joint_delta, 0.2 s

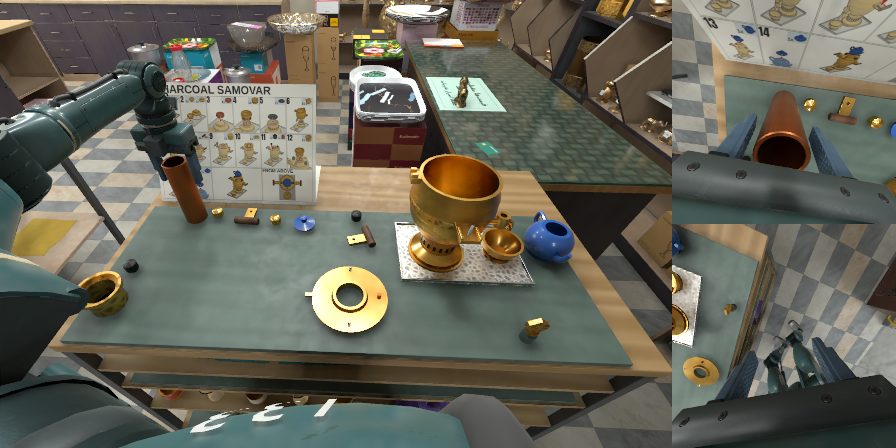R joints 135 70 -113 124 113 -98 88, 336 -288 312, -1 0 -100, -57 -82 0, 72. L joints 74 62 -69 50 79 -90 3, 496 583 137, -1 1 -100, 27 -96 -1, 70. Torso joints 482. Base. Head 23 44. Camera 105 32 544, 66 28 -70, 39 -92 0

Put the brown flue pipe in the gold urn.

L485497502496502515498500 B500500500
